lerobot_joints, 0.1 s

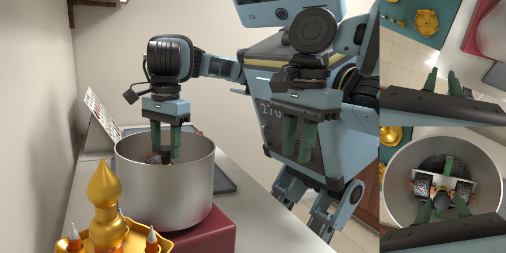R joints 122 -8 -91 52 98 -93 37, 554 82 1029, 1 1 -100, 41 -91 -1, 49. L joints 152 66 -111 123 -70 94 -124, 389 313 1080, 1 0 -100, 2 -100 0, 27. Torso joints 432. Base. Camera 770 636 1261, -43 -86 -28, -90 44 2
{"right_j1.pos": 122.4, "right_j2.pos": -8.4, "right_j3.pos": -90.7, "right_j4.pos": 52.4, "right_j5.pos": 97.6, "right_j6.pos": -92.8, "right_j7.pos": 37.1, "right_grip.pos": 45, "left_j1.pos": 152.0, "left_j2.pos": 66.3, "left_j3.pos": -111.0, "left_j4.pos": 123.2, "left_j5.pos": -70.3, "left_j6.pos": 93.9, "left_j7.pos": -124.0, "left_grip.pos": 24, "t1.pos": 431.6, "forward.pos": 0.0, "left.pos": 0.0, "turn_left.pos": 0.0}

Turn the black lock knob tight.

{"right_j1.pos": 122.1, "right_j2.pos": -8.4, "right_j3.pos": -89.7, "right_j4.pos": 52.5, "right_j5.pos": 96.6, "right_j6.pos": -93.4, "right_j7.pos": 9.8, "right_grip.pos": 45, "left_j1.pos": 152.2, "left_j2.pos": 66.3, "left_j3.pos": -110.9, "left_j4.pos": 123.2, "left_j5.pos": -70.2, "left_j6.pos": 94.0, "left_j7.pos": -124.0, "left_grip.pos": 24, "t1.pos": 430.9, "forward.pos": 0.1, "left.pos": 0.1, "turn_left.pos": 0.0}
